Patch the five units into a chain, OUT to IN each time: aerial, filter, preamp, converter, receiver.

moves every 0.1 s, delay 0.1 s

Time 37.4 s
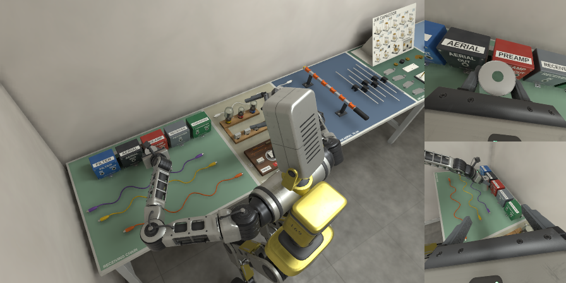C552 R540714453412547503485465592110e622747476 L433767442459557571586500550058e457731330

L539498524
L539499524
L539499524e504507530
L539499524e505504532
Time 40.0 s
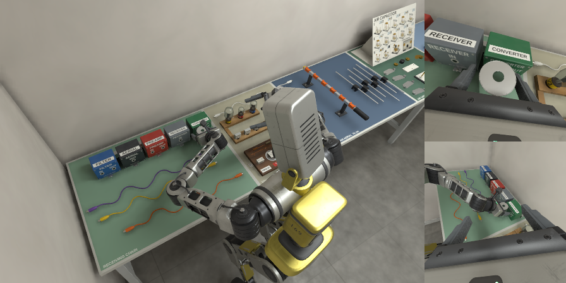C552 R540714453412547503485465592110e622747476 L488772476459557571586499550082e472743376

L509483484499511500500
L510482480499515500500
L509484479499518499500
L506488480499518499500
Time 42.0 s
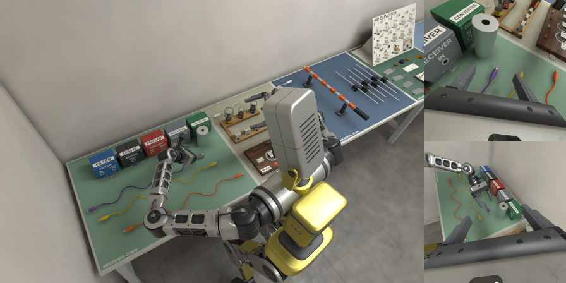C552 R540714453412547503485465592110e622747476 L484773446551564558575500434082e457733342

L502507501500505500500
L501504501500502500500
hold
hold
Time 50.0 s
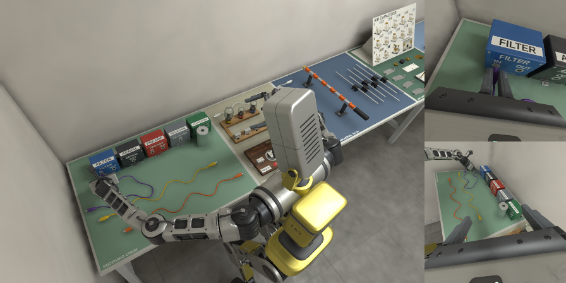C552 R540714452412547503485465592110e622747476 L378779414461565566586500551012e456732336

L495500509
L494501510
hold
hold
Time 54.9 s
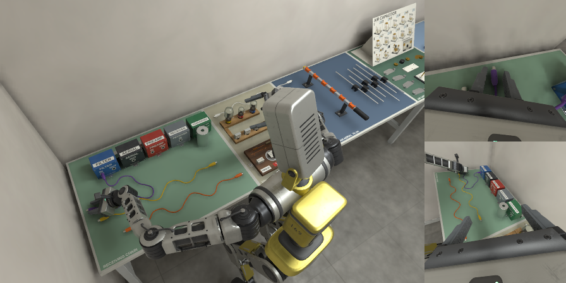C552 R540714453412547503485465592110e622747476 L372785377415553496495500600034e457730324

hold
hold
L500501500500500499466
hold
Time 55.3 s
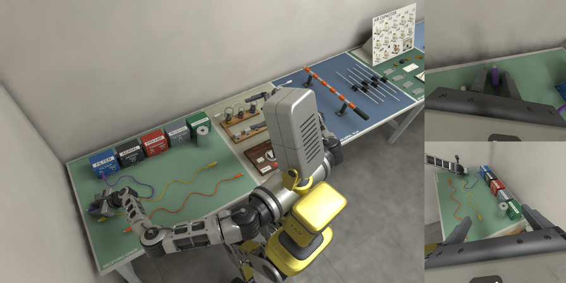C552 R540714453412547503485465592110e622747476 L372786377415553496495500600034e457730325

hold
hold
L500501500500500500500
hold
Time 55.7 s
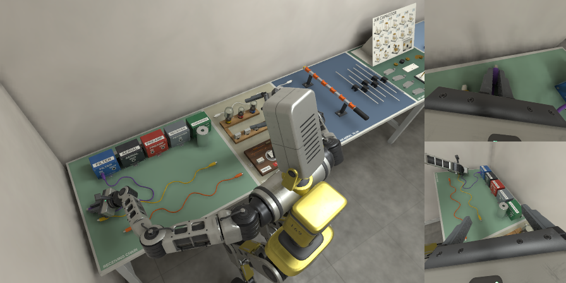C552 R540714453412547503485465592110e622747476 L372786377416553496495500600012e457730325

L500499500500501500500
L502489503500503500500
L506477507500507500500
L514469516500511500500
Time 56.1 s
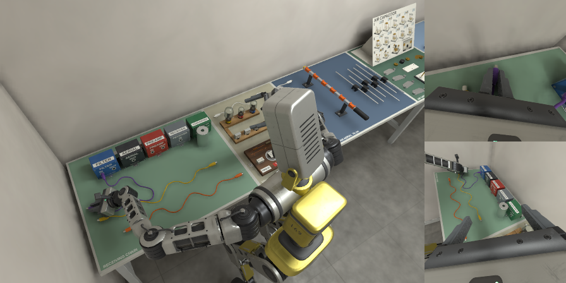C552 R540714453412547503485465592110e622747476 L372783378415553499499500600012e457730323

L522467524500515500500
L527470530500517500500
L529474531500517500500
L531478533500517500500
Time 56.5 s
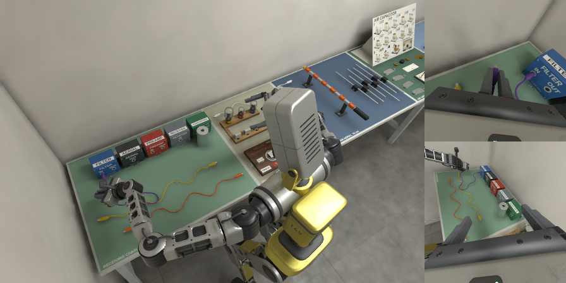C552 R540714453412547503485465592110e622747476 L382770389417553518521500598012e458725316

L533481534500518500500e501491494
L533484534500518500500
L532486534501517499500
L530492533501517499500
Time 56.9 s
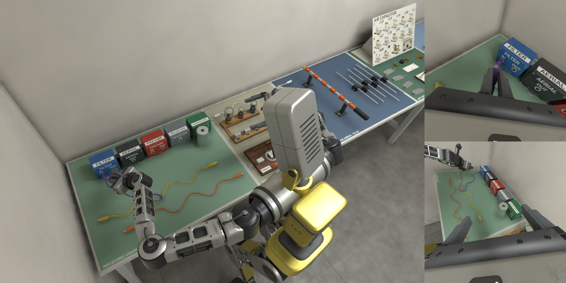C552 R540714453412547503485465592110e622747476 L396762403425553539546500589013e459722314

L528496533500517500500
L525503532500517500500
L522509530500518500500
L517518528500518500500
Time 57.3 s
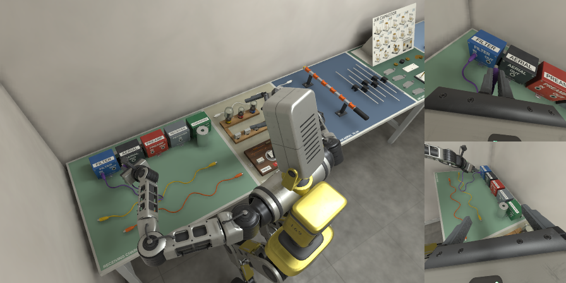C552 R540714453412547503485465592110e622747476 L409762419439553559570500572013e458722317

L513525526500517500500
L508530522501514500500e497505515
L504530517501512500500e497505516
L500524512500509500500
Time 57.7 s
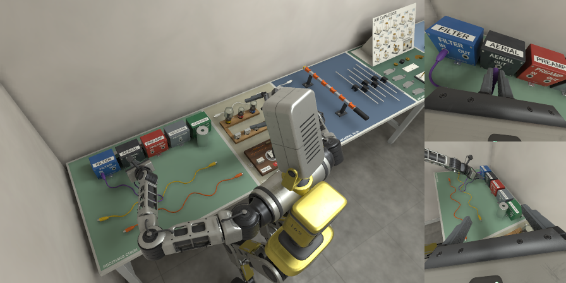C552 R540714453412547503485465592110e622747476 L413773428452553570582500557013e457724321

L499518506499505500500
L499510502500502500500
L500503501
hold
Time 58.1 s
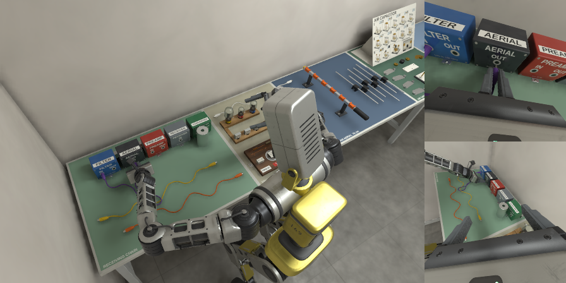C552 R540714453412547503485465592110e622747476 L412779431457553573586500551013e457726325

hold
L499500502
L498500505
L497499506
L497499506
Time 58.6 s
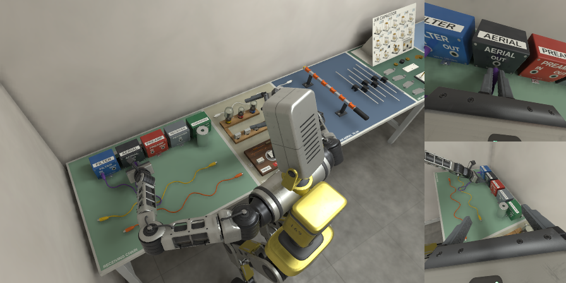C552 R540714453412547503485465592110e622747476 L412779432457553573586499551013e456726327

L497500506
L497500506
L496500506
L495501507
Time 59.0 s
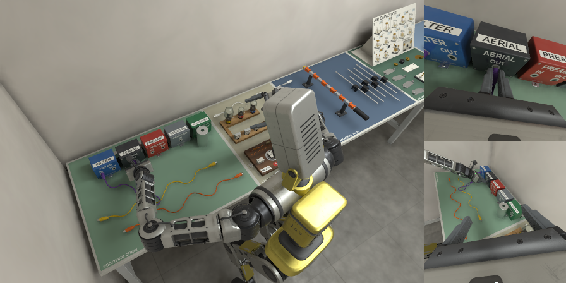C552 R540714452412547503485465592110e622747476 L411779434457553573586499551012e456726329

L494501509500500501500
L494501510
L495501509
hold
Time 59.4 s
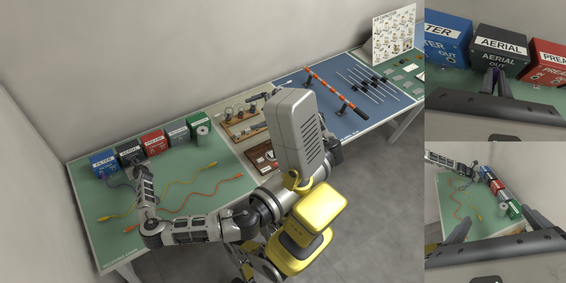C552 R540714452412547503485465592110e622747476 L410779435457554573586500551013e456726331

hold
L497501505
L498501503
L500501501
L501501499
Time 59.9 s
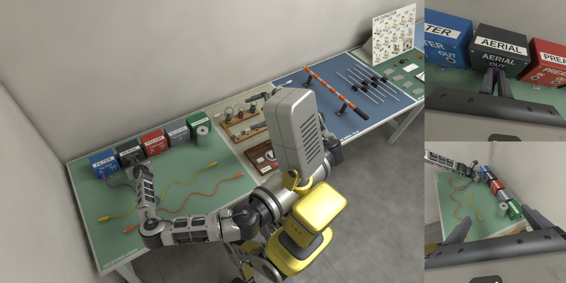C552 R540714452412547503485465592110e622747476 L410779435457553573586500551012e456726331

L501501499
hold
hold
L501501499500500499522
hold
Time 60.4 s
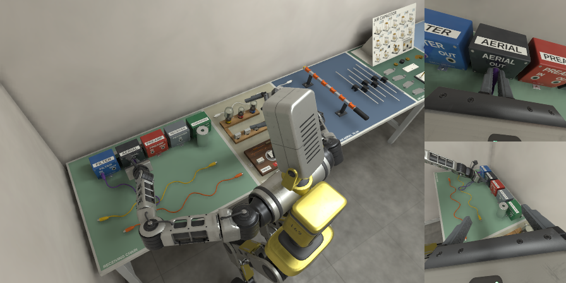C552 R540714453412547503485465592110e622747476 L410779435457553573586500551012e456727330

hold
hold
L504494497500502500500
L510484491500504500500
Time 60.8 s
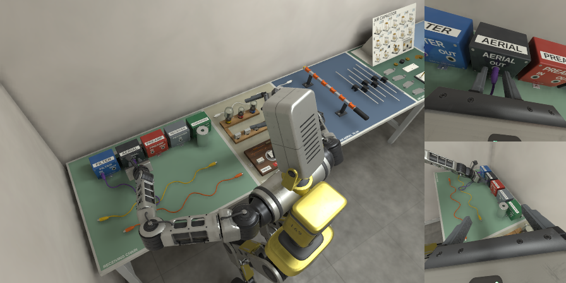C552 R540714453412547503485465592110e622747476 L410779435457553573586500550034e456727330

L521477490499508500500
L534476495499513500500
L542481505499517500500e500481491
Re501500500 L543490514499519499500e499483503
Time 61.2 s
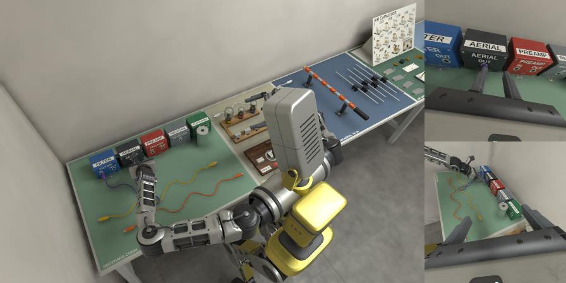C552 R540714453412547503485465592110e622747476 L422769432469554578593500537034e457721323

L543497519499519499500e499488511
L543501519499519500500
L544501515499520500500
L545501510499520500500
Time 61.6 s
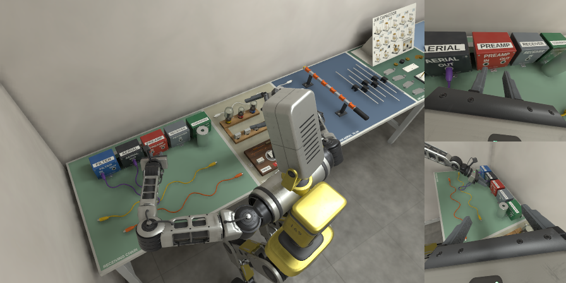C552 R540714453412547503485465592110e622747476 L440768440492555583600500510034e456716326

L545502505499520500500
L546502501499520500500
L546502497499519500500
L546502493500519500500
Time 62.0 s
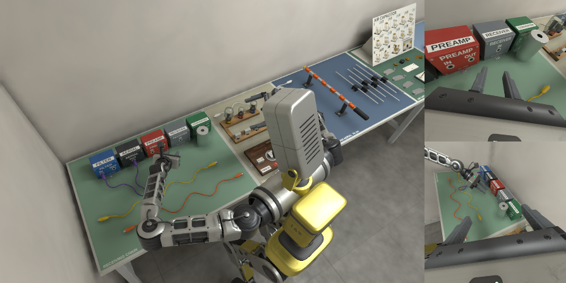C552 R540714453412547503485465592110e622747476 L460769441517557581598500480034e456720327

L546502490500519500500
L546502488499519500500
L546502488499520500500
L545504489499520500500e499502506
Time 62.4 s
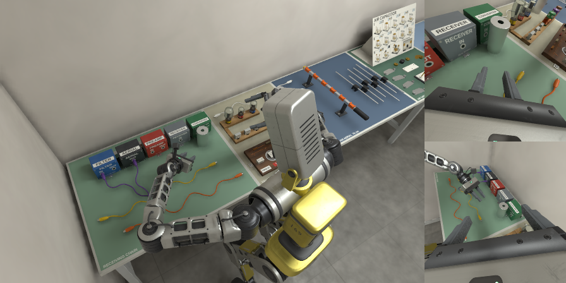C552 R540714453412547503485465592110e622747476 L480770437538557572589500454034e456723327

L542507490499518501500
L536508493499516501500
L528509496499512500500
L519511499500509500500
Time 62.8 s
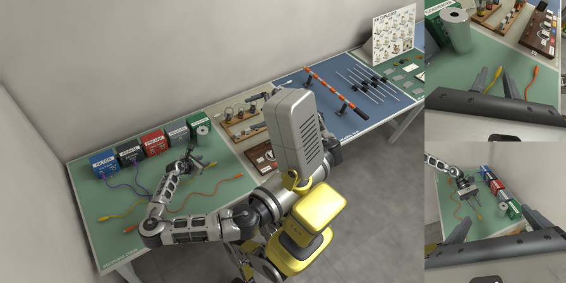C552 R540714453412547503485465592110e622747476 L497773434555559560574500432034e456724330

L511509500500506500500
L505505500
hold
hold
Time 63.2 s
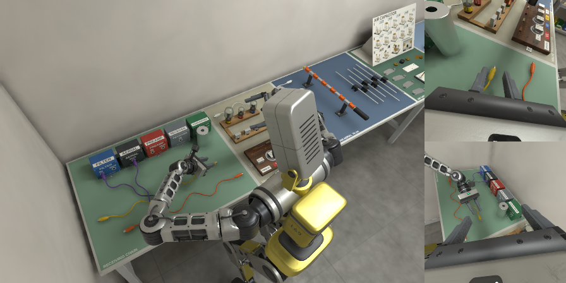C552 R540714453412547503485465592110e622747476 L501776433559559556569500427034e456727334

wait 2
L502505505
L505511509
L507516509
L506518508
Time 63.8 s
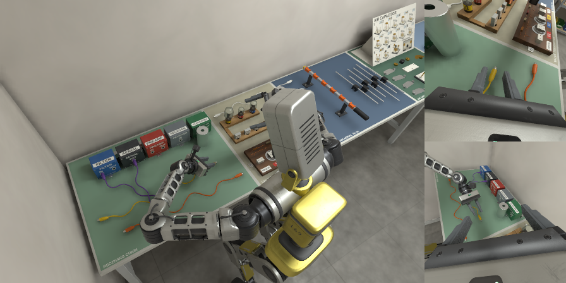C552 R540714453412547503485465592110e622747476 L502778435559559556569500427034e456728336

L505516506
L503514503
L500510501
L500506500
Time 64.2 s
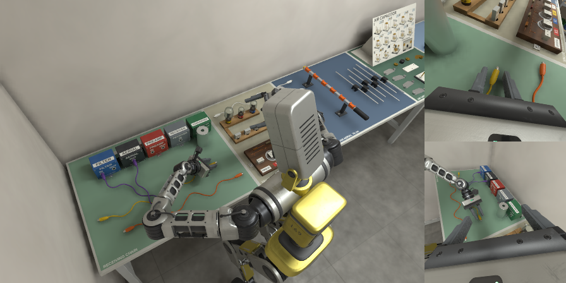C552 R540714453412547503485465592110e622747476 L504785438559559556569499427034e456731340

L500503500
hold
L500501500
hold
L500501500500500500466
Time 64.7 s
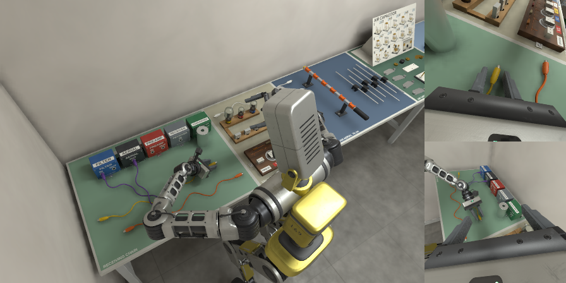C552 R540714452412547503485465592110e622747476 L504786438559558556569500428034e457732340

hold
hold
hold
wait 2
L499499500499499501500
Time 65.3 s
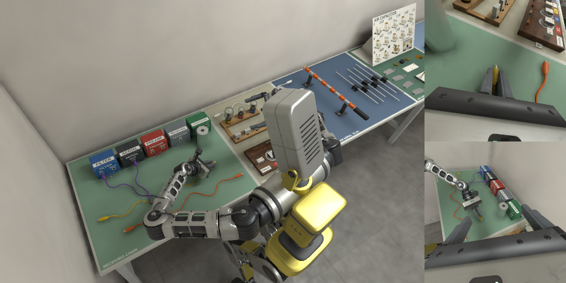C552 R540714452412547503485465592110e622747476 L504786438559558556569500427012e457732340

L498489501499495501500
L495476502500491500500
L490468501501486500500
L484467501500483500500
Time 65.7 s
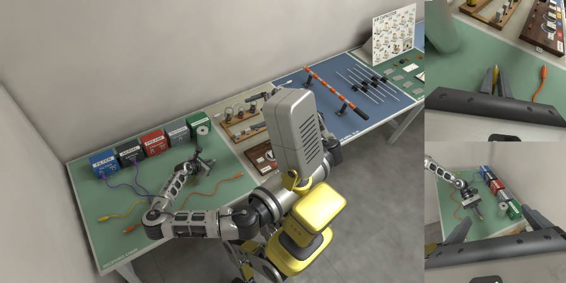C552 R540714453412547503485465592110e622747476 L503781438554559560574500433012e456728339

L479470501500482499500e498469486
L474476501500481499500
L470482500500481500500
L467486499500481500500
